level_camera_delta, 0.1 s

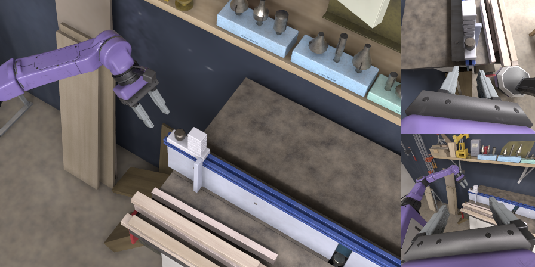R -115 978 309, 10 33 94, 99 -14 -5, 94. L -88 1287 893, 49 80 -35, -70 12 -70, 44. Camera 2422, 2 84 55, 100 -2 0

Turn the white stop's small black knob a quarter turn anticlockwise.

R500500499500500500500 L532463481487508507500
